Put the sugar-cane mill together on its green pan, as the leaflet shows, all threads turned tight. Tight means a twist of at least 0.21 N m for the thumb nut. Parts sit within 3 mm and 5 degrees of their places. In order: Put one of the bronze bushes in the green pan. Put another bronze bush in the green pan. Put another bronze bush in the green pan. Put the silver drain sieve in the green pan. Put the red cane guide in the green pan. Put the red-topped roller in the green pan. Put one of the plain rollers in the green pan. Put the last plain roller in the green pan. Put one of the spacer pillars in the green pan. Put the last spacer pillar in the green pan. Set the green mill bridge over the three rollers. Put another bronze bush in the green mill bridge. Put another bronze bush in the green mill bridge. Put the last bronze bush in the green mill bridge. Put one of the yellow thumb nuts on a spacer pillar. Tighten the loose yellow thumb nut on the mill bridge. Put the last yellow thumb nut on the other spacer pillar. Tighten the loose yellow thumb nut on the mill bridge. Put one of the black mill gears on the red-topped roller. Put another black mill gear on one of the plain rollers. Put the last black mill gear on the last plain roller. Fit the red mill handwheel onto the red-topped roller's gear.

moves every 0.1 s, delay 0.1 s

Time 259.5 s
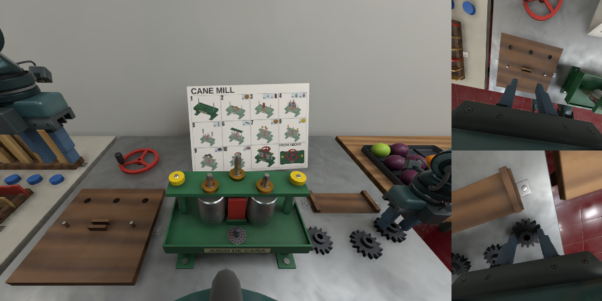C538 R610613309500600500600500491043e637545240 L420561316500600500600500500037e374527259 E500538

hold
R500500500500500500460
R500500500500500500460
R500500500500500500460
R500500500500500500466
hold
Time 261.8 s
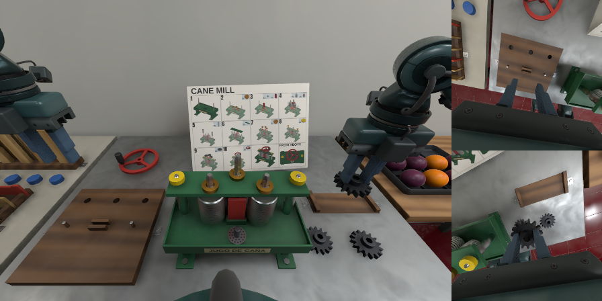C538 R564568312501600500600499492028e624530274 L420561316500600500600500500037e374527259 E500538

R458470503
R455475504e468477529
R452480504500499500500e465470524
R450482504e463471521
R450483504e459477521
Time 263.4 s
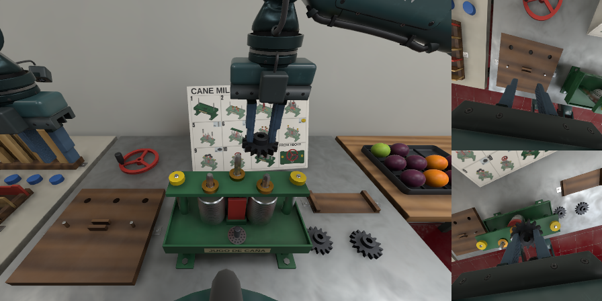C538 R517549316500600500600500495028e588511296 L420561316500600500600500500037e374527259 E500538

hold
R490501497
R481503494500501500500
R476505493
R478505494500501500500
R487504496
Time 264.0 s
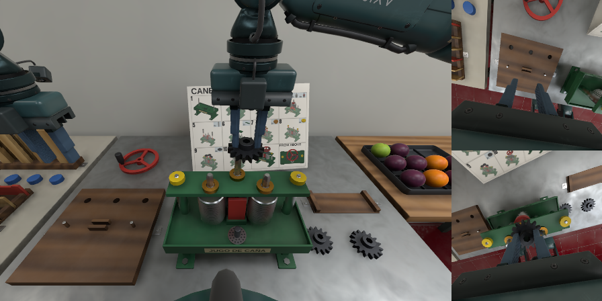C538 R510551313501600500600499494028e583510298 L420561316500600500600500500037e374527260 E500538

R496504499
R500506500
R501507500
hold
hold
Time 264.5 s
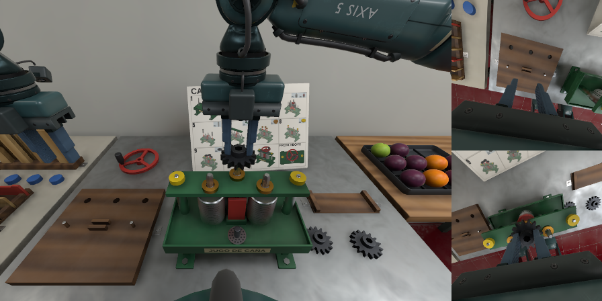C538 R507554313501600500600499493028e581511300 L420561316500600500600500500037e374527259 E500538

R500499500
hold
R500500500
R500505500
R500510500
R500512500e502503501
R500512500e502503501
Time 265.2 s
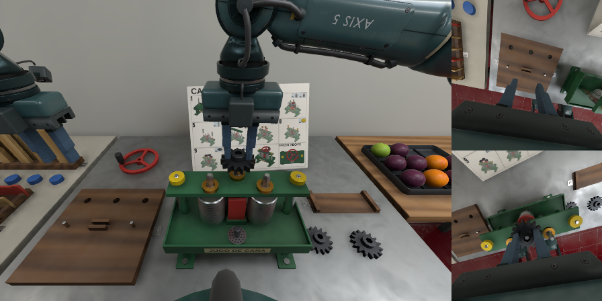C538 R507558313500600500600500493028e581513300 L420561316500600500600500500037e374527259 E500538

R500512500e501503501
R500512500
R500509500
R500506500
hold
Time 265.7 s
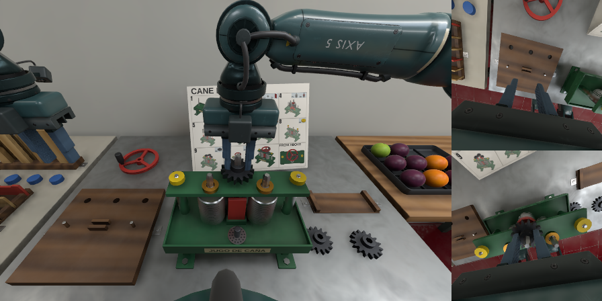C538 R507563313501600500600499493028e581514301 L420561316500600500600500500037e374527260 E500538

R500501500
hold
hold
R500502500500500500510
hold
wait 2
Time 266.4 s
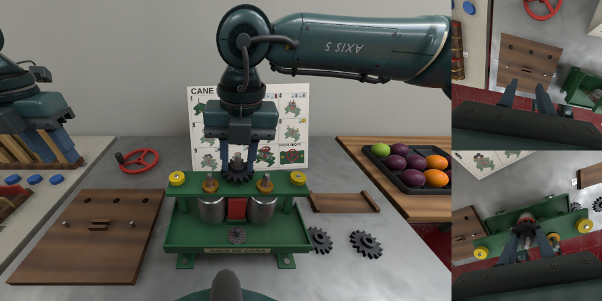C538 R507564313500600500600500493038e582515301 L420561316500600500600500500037e374527260 E500538

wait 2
R500491500
R500482500
R500478500
R501479500
R505480499
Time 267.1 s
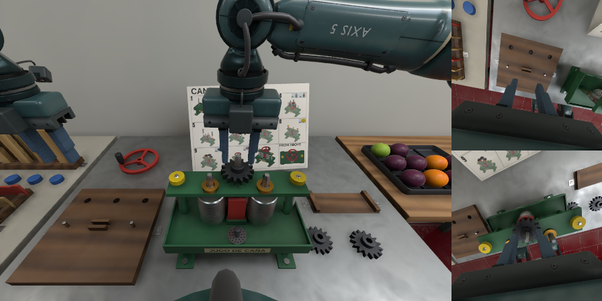C538 R507557313500600500600500493038e581511300 L420561316500600500600500500037e374527260 E500538

R512483498
R529492495500499500500
R546502492e543507484
R553510491500499501500e550512479
R552514491500499500503e548516477
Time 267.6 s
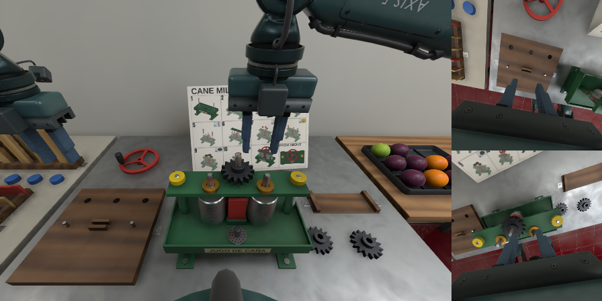C538 R522552310500600500600500494038e598513293 L420561316500600500600500500037e374527260 E500538

R551516491499499500500e545519475
R551517491499499499500e543521472
R549519491500498499500e540522469
R546524492e536524467
R541531493e531525467
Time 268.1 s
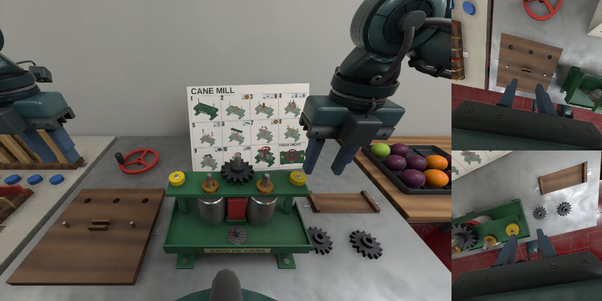C538 R547561306500600500600500496041e617522280 L420561316500600500600500500037e374527260 E500538

R536539494e526527469
R533542494500499500500e522525468
R533542494500499500503
R533542494
R533542494500499499500
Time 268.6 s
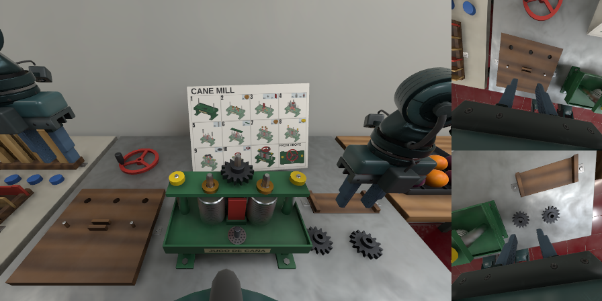C538 R570583302500600500600500498041e633539258 L420561316500600500600500500037e374527260 E500538

R533542494
R532541495500499500500
R526532496
R518522497
R510513498
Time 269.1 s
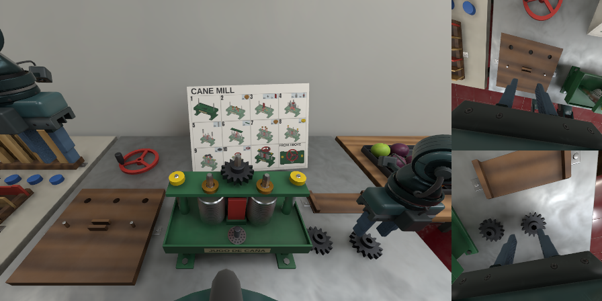C538 R585603300500600500600500500044e636544245 L420561316500600500600500500037e374527260 E500538

R506507499
hold
hold
R500500500
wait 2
R500510501
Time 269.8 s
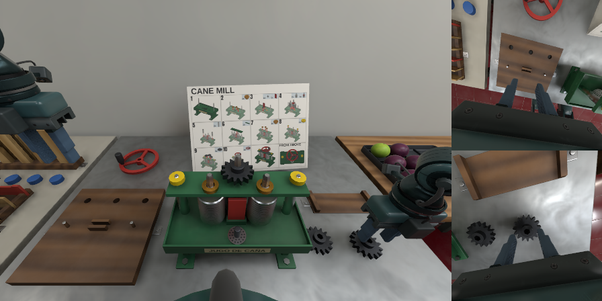C538 R588607299500600500600500500044e637545242 L420561316500600500600500500037e374527260 E500538

R500519502
R501517502
R501508501
R500502500
hold
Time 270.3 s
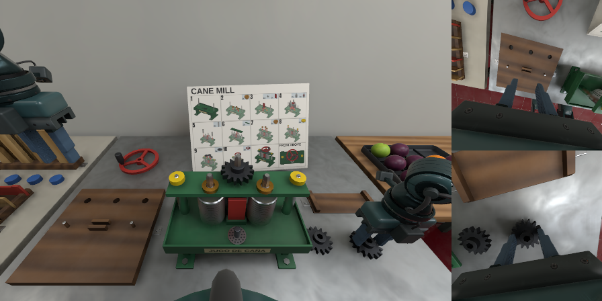C538 R588613300500600500600500500044e636545243 L420561316500600500600500500037e374527260 E500538

R500500500500500500460
R500500500500500500460
R500500500500500500460
R500500500500500500467
hold
hold
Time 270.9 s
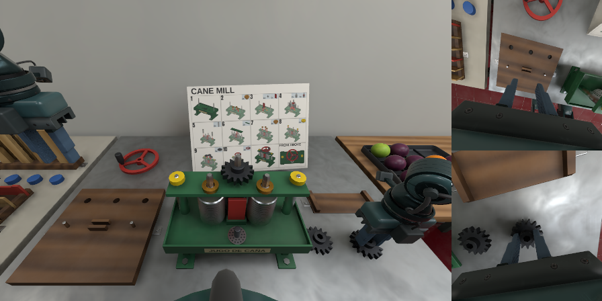C538 R588613300500600500600500500028e636545243 L420561316500600500600500500037e374527260 E500538

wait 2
R496488501
R490474502
R481462503
R475456504
R471453505e493486528
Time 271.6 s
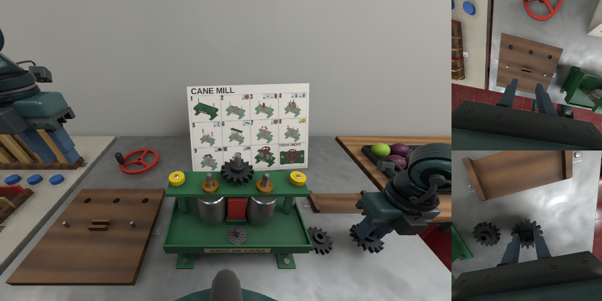C538 R582601301500600500600500499028e635543249 L420561316500600500600500500037e374527260 E500538

R471453505
R471454505500501500500
R471455505
R471454505
R470455505e481474530
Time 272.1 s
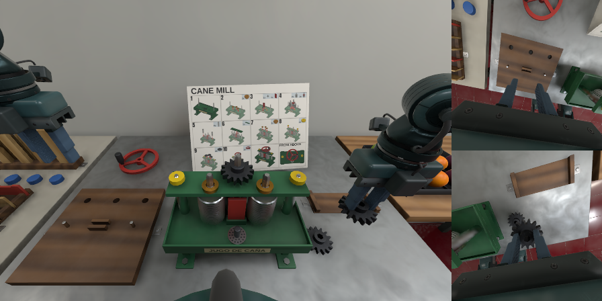C538 R568578303500600500600500499028e630535263 L420561316500600500600500500037e374527260 E500538

R468458506500501500500e477472530
R465463507e474473530
R459471508e469475531
R453477508e464476532
R450482509500501500500e460478531
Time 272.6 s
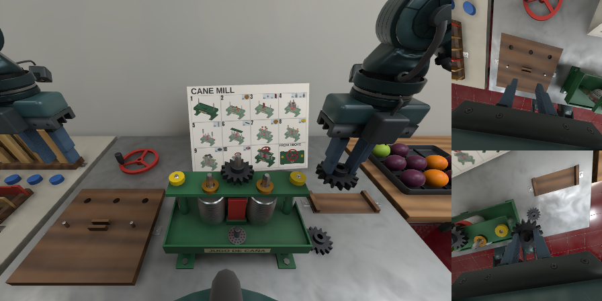C538 R546556307500600500600500498028e613519283 L420561316500600500600500500037e374527260 E500538

R449484510e458479527
R449487509500501501500
R448489509
R447492509501501500500
R447496510501501500500
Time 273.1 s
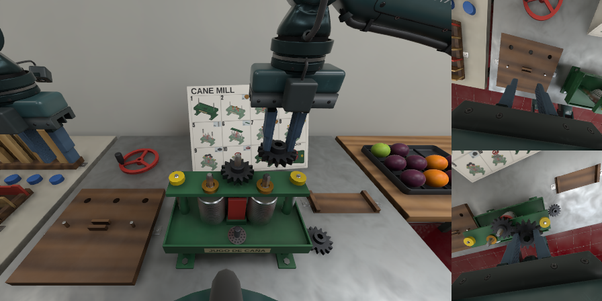C538 R518549312500600499600500496028e587510296 L420561316500600500600500500037e374527260 E500538

R448499510e451492512
R451502509500501501500e454494508
R468508506
R486514503
R498513502
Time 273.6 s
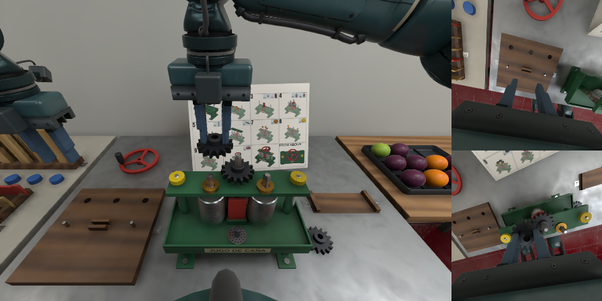C538 R495551315500600500600500494028e568508301 L420561316500600500600500500037e375527260 E500538

R500508501
R500503500
hold
hold
hold
hold
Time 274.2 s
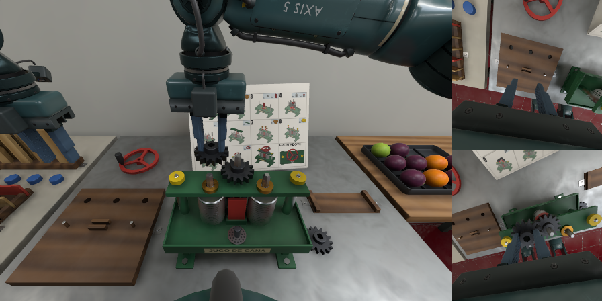C538 R495554316500600500600500494028e568510301 L420561316500600500600500500037e374527260 E500538

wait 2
R500501490
R499503480
R498504475
R498504477
R499504486
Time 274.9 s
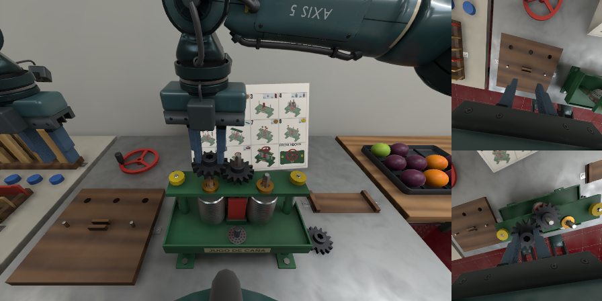C538 R494556306500600500600500494028e569509301 L420561316500600500600500500037e374527260 E500538

R500504495
R500506500
R500507500
R500504500
hold
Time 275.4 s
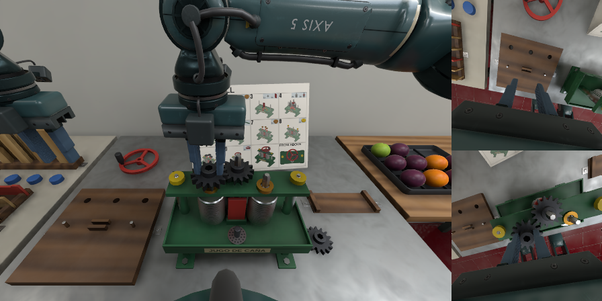C538 R494559305500600500600500494028e570510302 L420561316500600500600500500037e374527259 E500538

hold
R500501500
R500503500
R500505500
R500506500
R500508500
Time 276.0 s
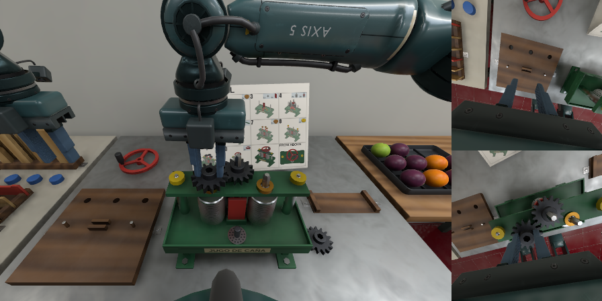C538 R494560305500600500600500494028e570511302 L420561316500600500600500500037e374527260 E500538

R500508500
R500505500
hold
hold
R500502500500500500510
R500502500500500500509
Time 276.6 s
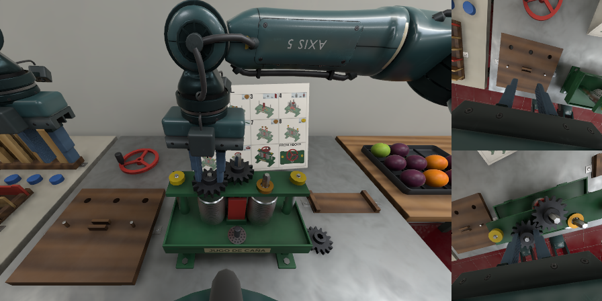C538 R494563305500600500600500494028e570512303 L420561316500600500600500500037e374527260 E500538

R500501500
hold
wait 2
R500492500
R500483500e499489495
R501476500
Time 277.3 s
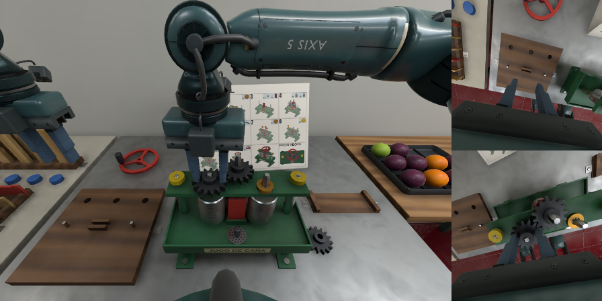C538 R494561305500600500600500494037e570510302 L420561316500600500600500500037e374527259 E500538

R505475500
R519481499
R535489498500499500503
R546495497
R550500496500499500503e547506486
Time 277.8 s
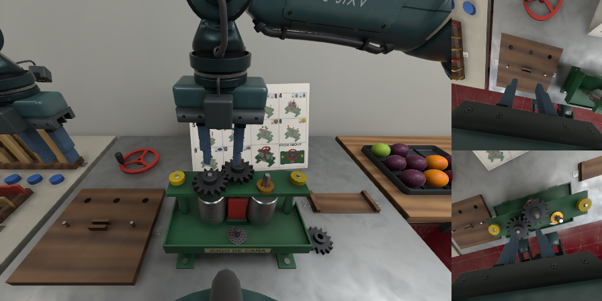C538 R502552305500600500600500495037e577508299 L420561316500600500600500500037e374527260 E500538

R550505496500499499500
R550508497500499499500
R549511497
R549513497500499500503
R549514497500498500500e541519472
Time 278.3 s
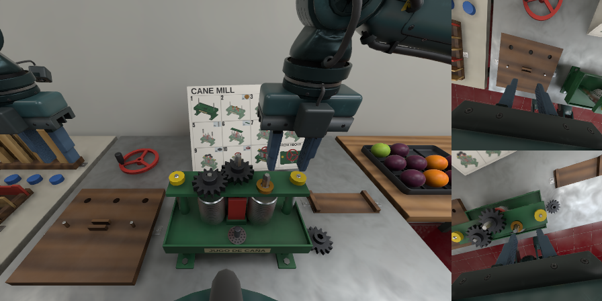C538 R532556303500600501600500497043e607517287 L420561316500600500600500500037e374527259 E500538

R548516497e538519469
R542522497499499499500e532521472
R535530497
R526539499
R518546499
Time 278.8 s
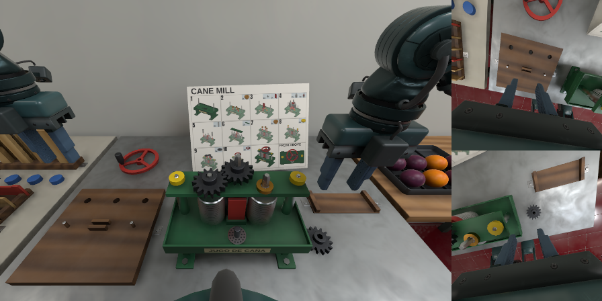C538 R553566302500600500600500499043e622527275 L420561316500600500600500500037e374527260 E500538

R511549500
R506549500
R503550500e503516497
R501548500e502514499
R500538500501499500500e500513501
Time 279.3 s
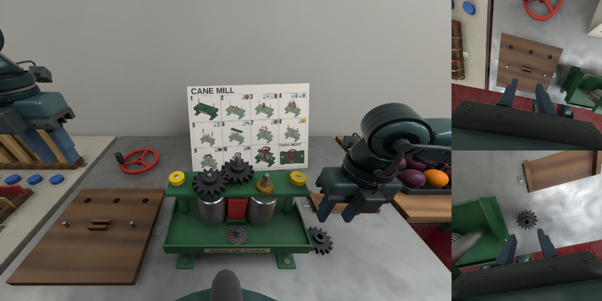C538 R559593301500600499600500499043e628539269 L420561316500600500600500500037e374527260 E500538

R500527500e501509500
R500516500
R500508500
R499503500
hold
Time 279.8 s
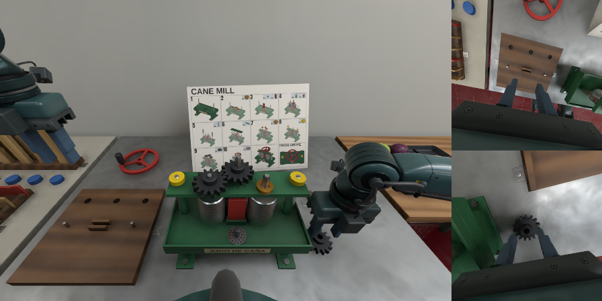C538 R559607301500600500600500500043e628543270 L420561316500600500600500500037e374527259 E500538

hold
hold
hold
R501510501
R501519502
R500517501
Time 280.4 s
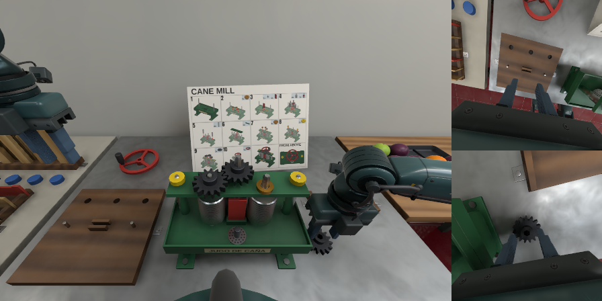C538 R559611302500600500600500500043e627545270 L420561316500600500600500500037e374527259 E500538

R500509501
hold
hold
R500500500500501500460
R500500500500501500460
R500500500500500500460
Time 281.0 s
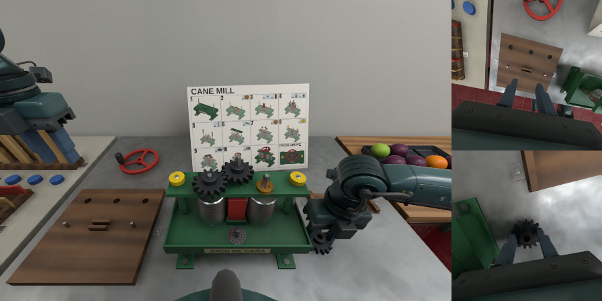C538 R559613302500600500600500499037e627546271 L420561316500600500600500500037e374527259 E500538

R500500500500500500467
hold
hold
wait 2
R500487500
R500472500
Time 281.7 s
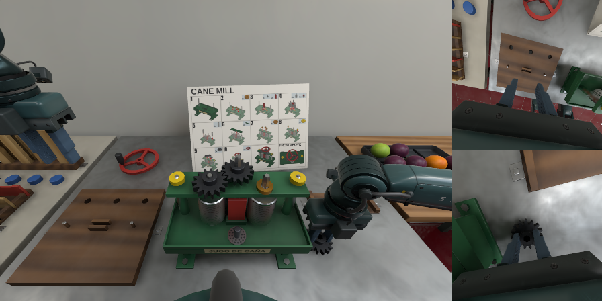C538 R559613302500600500600500499027e627545270 L420561316500600500600500500037e374527259 E500538

R500459500
R499451499
R499448500e498480500
R499448500e497479501
R496449501499499500500e495480505
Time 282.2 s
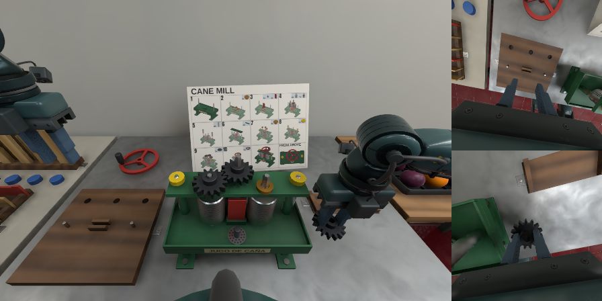C538 R559588302500600500600500499027e627536269 L420561316500600500600500500037e374527260 E500538

R493450501500498500500e492479508
R491450502500498500500e489477510
R488451502500498500500
R478460504500497500500
R468470505500496500500
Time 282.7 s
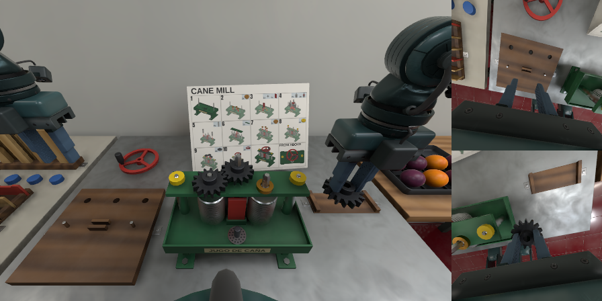C538 R554561303500600500600500503027e620524276 L420561316500600500600500500037e374527260 E500538

R459479507500494500500
R455486507500493500500
R462493506500494500500e469485522
R473497504500496500500
R486500503
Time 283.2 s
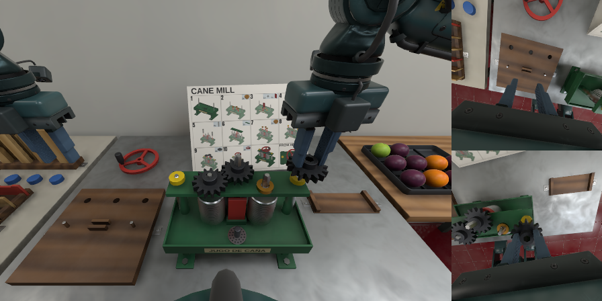C538 R535553305501600499599499512027e606516288 L420561316500600500600500500037e374527259 E500538

R494502502500499501500
hold
hold
hold
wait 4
R490502498501500500500
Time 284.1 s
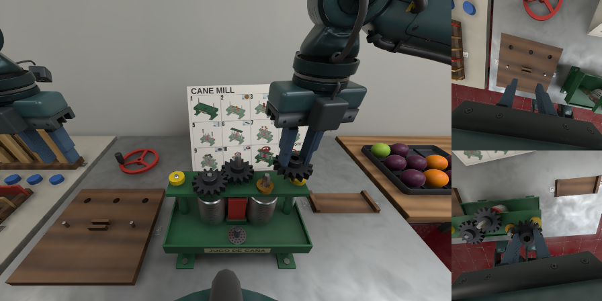C538 R531554306500600500599500515027e603516290 L420561316500600500600500500037e374527259 E500538

R479504497
R475504497
R477504498501499500500
R486505499
R495505500
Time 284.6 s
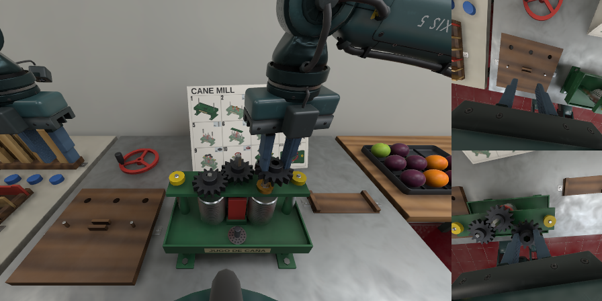C538 R521556305500600501599500515027e595514295 L420561316500600500600500500037e374527259 E500538

R500505500
R501506500
R500504500
hold
R500499500
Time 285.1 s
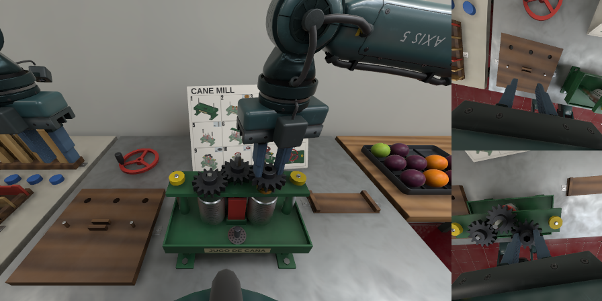C538 R520559305500600501599500515027e594516296 L420561316500600500600500500037e374527260 E500538

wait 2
R500501500
R500503500500501500500
R500505500
R500507500
R500508500e501501500
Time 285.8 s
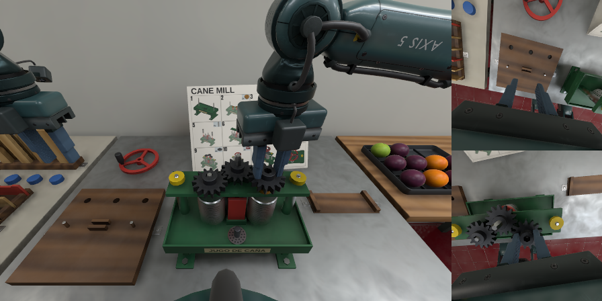C538 R520561305500600501599500515027e595517296 L420561316500600500600500500037e374527260 E500538

R500508500e501501500
R500504500e501501500
hold
hold
R500502500500500500510
hold
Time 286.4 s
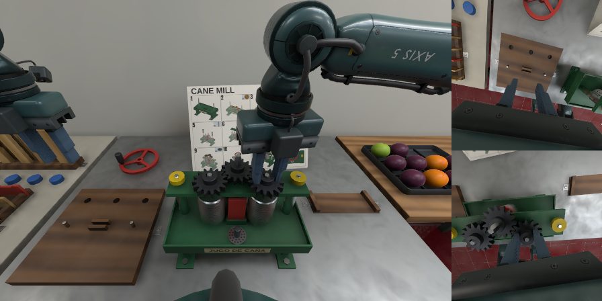C538 R520563305500600501599500515027e595517296 L420561316500600500600500500037e374527260 E500538

hold
hold
hold
hold
R500492500 L500503503500504500500
R501484500 L500506507500510500500
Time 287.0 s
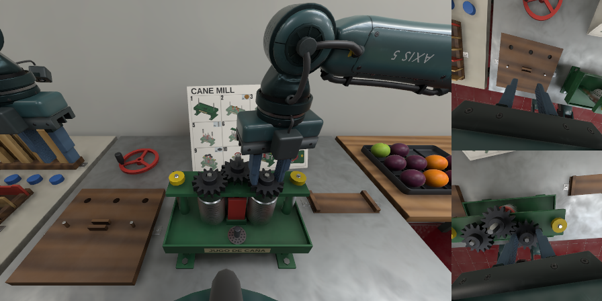C538 R520564305500600501599500515037e595517296 L420561316500600500600500500037e374527260 E500538

R504480501 L501509511501515500500
R511482501500501500500 L502511513501517500500
R527490504500503500500 L501511514500518500500
R543499506499504500500e535509480 L501511515500519500497
R550504507499505500500e539512475 L502511514500519500500
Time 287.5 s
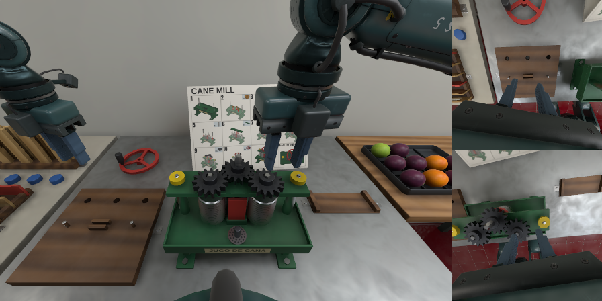C538 R529556306500600501599500512037e599515293 L420566322500600500596500470037e376528263 E500538

R551505507500505500500e537514473 L501512514500519500500
R550504507500505499500e534515472 L500512514501519500500
R551504507500504499500 L501512514501519500500
R551504507500504500500 L501511514500518500500
R550504507500505500500 L501511514500518500500
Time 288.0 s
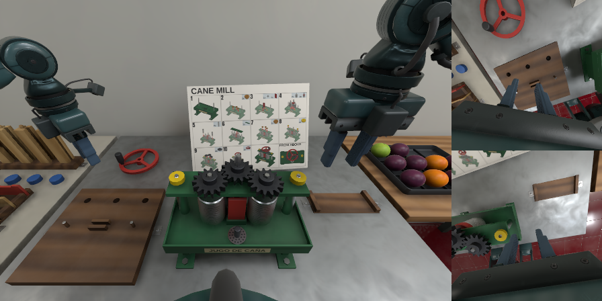C538 R556558310500600501600500503037e619523278 L421573330500600500579500438034e378529268 E500538

R550504507500505499500 L501511514500519500500e506499510
R550504507500505499500 L501511514500519500500
R550504507500505500500 L501511514501519500500
R548504507500505500500 L501512514501518500497
R538503506 L501512514501518500500
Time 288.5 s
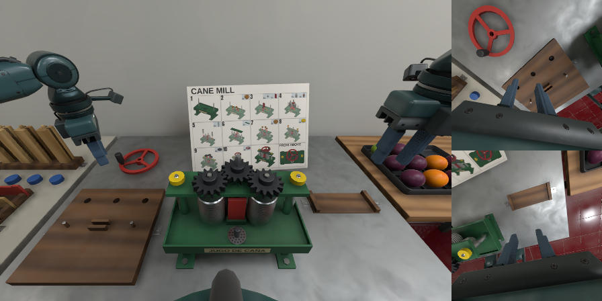C538 R584560314499600501600501494037e630532263 L422579338500600500552500415034e381530274 E500538

R527502504500502499500 L501511514500519500500
R516502502500502499500 L501511514500519500500
R508501501 L501512514500519500500
R503500501 L501512514501519501500e507501509
L501512514501518501500
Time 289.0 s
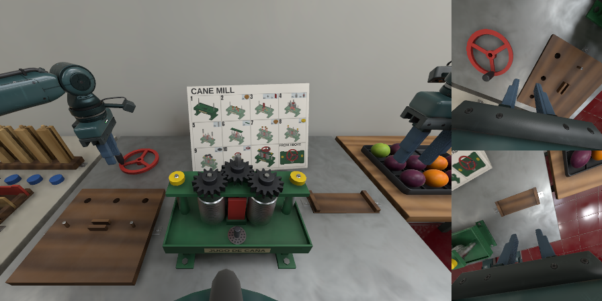C538 R595561316500600500600500490037e633535257 L422585346500600500519500402031e384532279 E500538

L501510514500518500500
L501511514500519500500
L501512514500519500500
L501512514500519500500
L501511514500519500500
